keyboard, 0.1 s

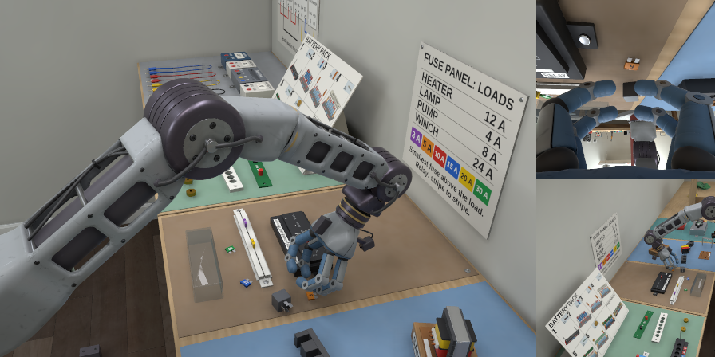R 57 641 684, -56 80 -21, 36 0 -93, 20, tips 19 -18 131, 18 18 131, -18 18 131, -18 -18 131. Base. Camera 681, 0 52 85, 100 1 0

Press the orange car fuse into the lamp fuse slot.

> f2 s1 e3 j1
